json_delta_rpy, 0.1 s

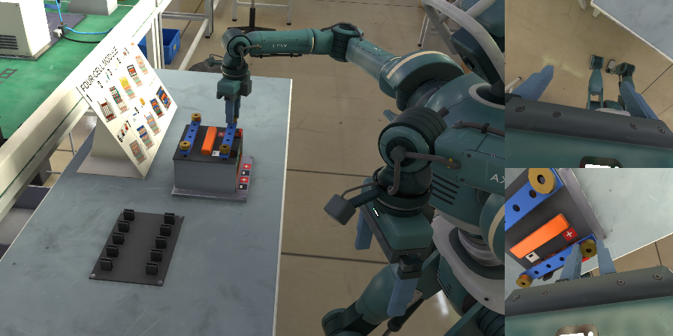R 415 -504 156, 2 -2 -100, -55 -84 1, 24. L 329 257 330, 0 0 -100, 0 -100 0, 110. Base. Camera 600 699 824, -17 -81 -57, -98 17 4

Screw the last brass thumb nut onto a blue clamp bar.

{"right": {"position": {"x": 0.0, "y": 0.4, "z": -0.3}, "rotation": {"roll": 0.4, "pitch": -0.5, "yaw": -12.1}, "grip": 0.00}}
